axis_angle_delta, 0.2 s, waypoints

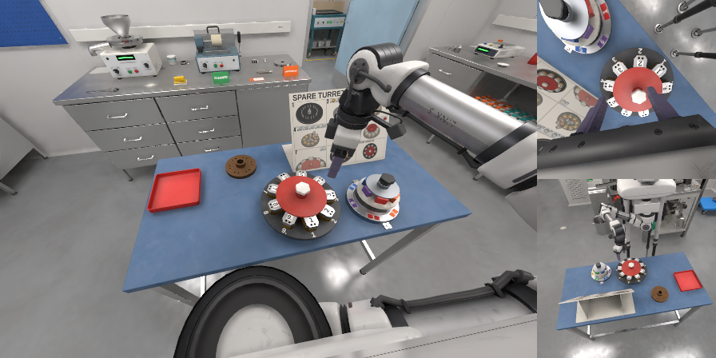R 563 -236 219, 0 1 -100, -86 51 0, 70. Base. Head -9 49. Camera 247 -12 549, 65 -10 -75, -15 -99 0

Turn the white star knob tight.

done
